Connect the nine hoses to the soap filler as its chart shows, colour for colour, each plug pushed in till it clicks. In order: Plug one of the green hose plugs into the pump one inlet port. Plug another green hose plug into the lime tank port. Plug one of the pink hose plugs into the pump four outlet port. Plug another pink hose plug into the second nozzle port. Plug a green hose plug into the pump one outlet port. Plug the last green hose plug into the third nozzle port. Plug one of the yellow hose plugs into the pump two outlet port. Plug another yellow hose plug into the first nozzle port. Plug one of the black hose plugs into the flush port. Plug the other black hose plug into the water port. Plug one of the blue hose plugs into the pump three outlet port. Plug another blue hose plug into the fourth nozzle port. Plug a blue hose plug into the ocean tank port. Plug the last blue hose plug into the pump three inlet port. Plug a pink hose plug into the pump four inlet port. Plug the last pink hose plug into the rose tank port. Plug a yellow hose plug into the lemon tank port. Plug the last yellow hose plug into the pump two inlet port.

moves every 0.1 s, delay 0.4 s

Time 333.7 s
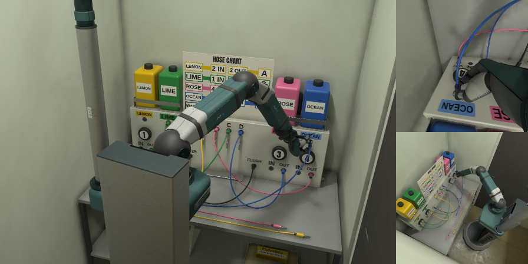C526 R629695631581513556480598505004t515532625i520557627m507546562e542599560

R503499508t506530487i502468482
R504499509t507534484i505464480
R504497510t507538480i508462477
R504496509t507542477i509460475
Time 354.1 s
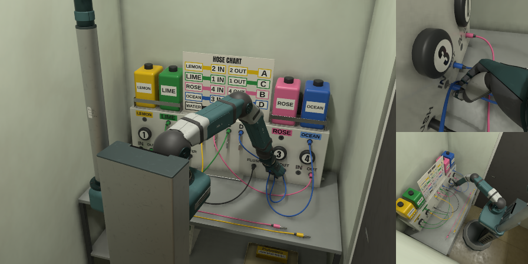C526 R592739643481569570584547475004t515533624i516559625m507543574e540621571

R501497511m500500497
R502494511t507538480i508462478m500500497
R502496512
R500499513t508538480m500500497
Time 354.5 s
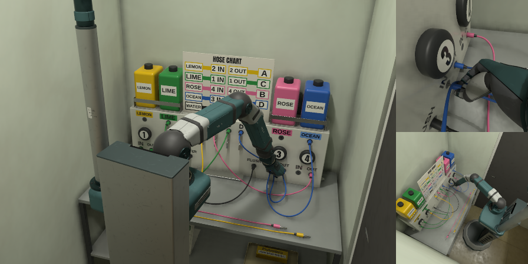C526 R592739644481570569584548475001t513536624i516559625m507543570e540622571

R501499512
R503498510501500500500
R503498508m500501497
R502499507
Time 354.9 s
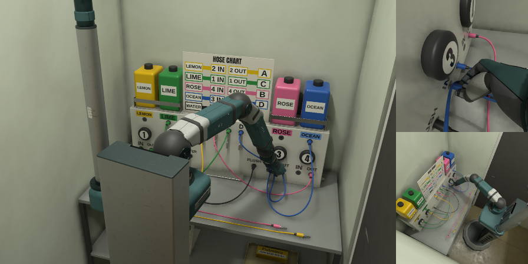C526 R593738646480570569584548475000t512536623i516560626m507544567e539623571

hold
hold
R500499504501500499500t509537481
R499499501t507528487i506470485m500500502
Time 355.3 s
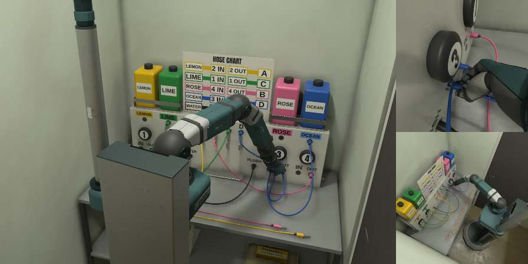C526 R593738647480570569584549475001t511536623i516559626m507545564e539624571

R499499500t505508497i502490496m500500504
R499499500501500499500t504494501i500504500m499499510
R498499498504502498500t503492501i499506500
R498500496508504497500t503492501i499506500
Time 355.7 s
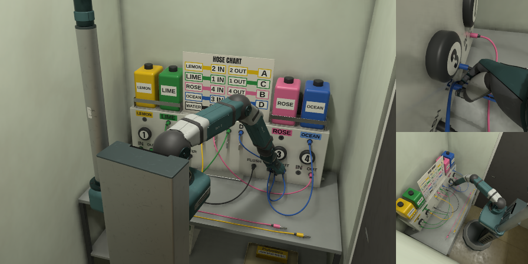C526 R593738647481569570584549475001t512536624i516559626m507545563e539624571

R498502493510506497500t501495500i499505500m500500502
R498502493510505497500t500499500m500500502
R499501496506503498500m500500501
hold
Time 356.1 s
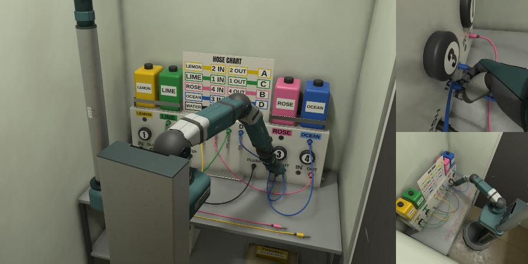C526 R593738646484566574584548475010t515529624i515564625m506543573e539623571

hold
hold
hold
R501501502t500505500i500496500
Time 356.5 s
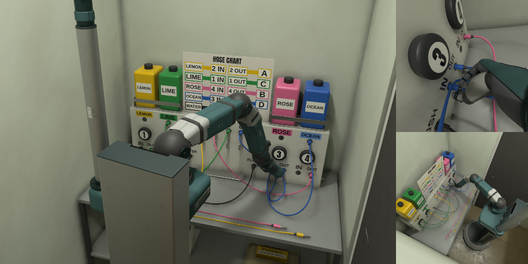C526 R593738645490559580584548475012t515528624i515566625m506544574e540622571

R501502504
R501502504t500505500i500495500
Rt500505500i501496500
Rt500500499i501496500
R501499501t500502499i500499500
R500499504t501517494i502485494m500500498
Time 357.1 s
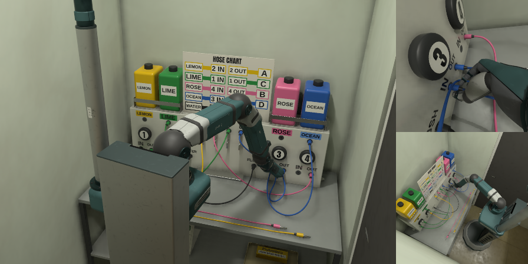C526 R593739646490559580584548475006t515532625i515562625m506544574e540624571

R500498507t503532487i505472486m500500497
R501498508501500500500t506540480i508463479m500500497
R503498508i508464479m500500497
R503498508m500500497
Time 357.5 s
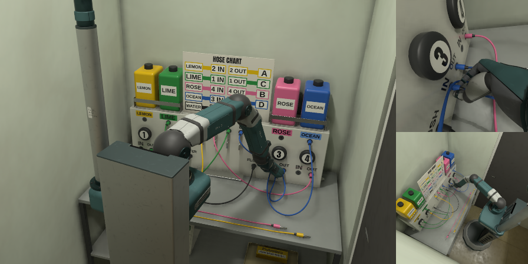C526 R593739646490559580584548475003t514533624i516559625m506544574e540624571

Rm500500497
Rm500500497
hold
R502498507m500500498
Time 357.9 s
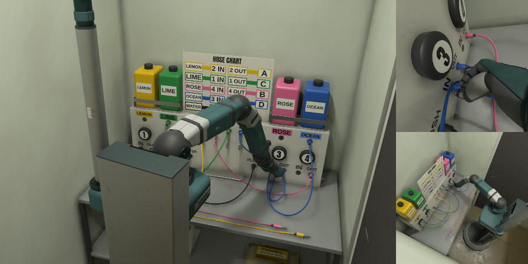C526 R593739647490559580584548475001t513536624i516559625m506544570e539625572

R501498504501500500500t506528487i506473486m500499500
R500498501t504509497i502491497m500500502
R500498500t503494500i500505500m500501504
R500498499t502492501i499506501m500501504
R499499495500500499500t502492501i499506500m500501503
R498501491i499505501m500500502
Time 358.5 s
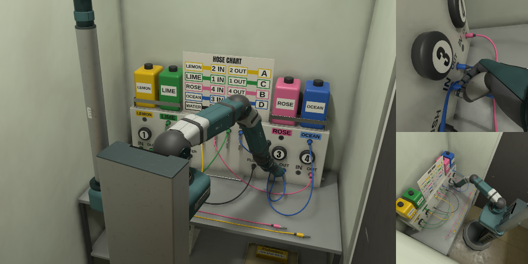C526 R593739647490559580584549475001t513536624i516559625m506544567e539624572

R499501493t500499500m500500502
Ri500503500
Ri500502500m500499501
Rm500499501
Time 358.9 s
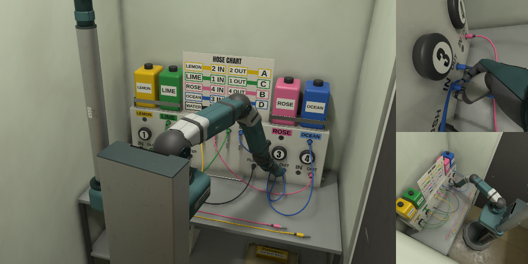C526 R593738645490559580584548475012t515528624i515565625m506545572e540623571

Rt500499500i500504500
R500500499
Ri499503500
R500499499t500499500
R500498498
R501495493500500499500
